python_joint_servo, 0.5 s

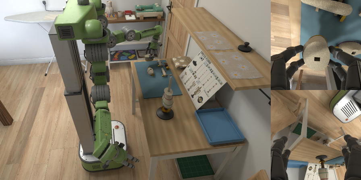R joints 89 -5 83 12 146 144 -91, 178 -567 121, 36 37 -86, -64 76 6, 126, tips 18 -74 147, 18 74 147, -18 74 147, -18 -74 147. L joints 25 24 55 9 42 -128 120, 510 416 103, -25 -4 -97, 17 -99 0, 55, tips 19 35 146, 18 -36 147, -18 -34 147, -18 35 147. Torso joints 758. Base. Camera 154 -1090 1049, 11 74 -67, 99 -14 1
right.servo_j([1.558, -0.088, 1.442, 0.209, 2.547, 2.515, -1.593])
right.gripper.move(0.126)
right.move_thumb(0.018, -0.074, 0.147)
right.move_index(0.018, 0.074, 0.147)
right.move_middle(-0.018, 0.074, 0.147)
right.move_ring(-0.018, -0.074, 0.147)
left.servo_j([0.437, 0.413, 0.967, 0.154, 0.730, -2.235, 2.097])
left.gripper.move(0.055)
left.move_thumb(0.019, 0.035, 0.146)
left.move_index(0.018, -0.036, 0.147)
left.move_middle(-0.018, -0.034, 0.147)
left.move_ring(-0.018, 0.035, 0.147)
torso.move(0.758)
base.move(0.000, 0.000, 0.000)

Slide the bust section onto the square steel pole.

right.servo_j([1.559, -0.087, 1.441, 0.208, 2.547, 2.515, -1.594])
left.servo_j([0.328, 0.329, 1.094, 0.177, 0.785, -2.327, 1.883])
left.gripper.move(0.041)
left.move_thumb(0.019, 0.026, 0.145)
left.move_index(0.018, -0.023, 0.145)
left.move_middle(-0.018, -0.022, 0.144)
left.move_ring(-0.018, 0.023, 0.145)
